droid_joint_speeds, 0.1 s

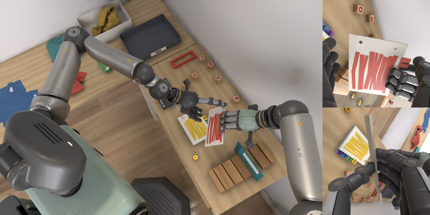R joints 103 43 -111 87 -58 54 22, 521 -130 1035, -34 65 -68, -40 55 73, 0, tips 0 -9 144, 23 5 147, 0 6 147, -23 6 146. L joints 94 39 -105 121 -29 -23 -76, 541 -43 1021, 45 -64 -63, 36 -51 78, 124, tips 0 72 145, 23 -69 146, 0 -70 146, -23 -70 147. Torso joints 752. Base. Camera 191 -289 1892, 24 41 -88, 68 -72 -15

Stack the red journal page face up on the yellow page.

[0.00, 0.00, 0.00, 0.01, 0.00, 0.00, 0.00, 1.00, 0.000, 0.000, 0.000, 0.000, 0.000, 0.000, 0.000, 0.000, 0.000, 0.000, 0.000, 0.000, -0.13, -0.16, -0.03, -0.18, 0.14, -0.10, -0.17, 0.02, 0.000, 0.000, 0.000, 0.000, 0.000, 0.000, 0.000, 0.000, 0.000, 0.000, 0.000, 0.000, 0.000, 0.000, 0.000, 0.00]
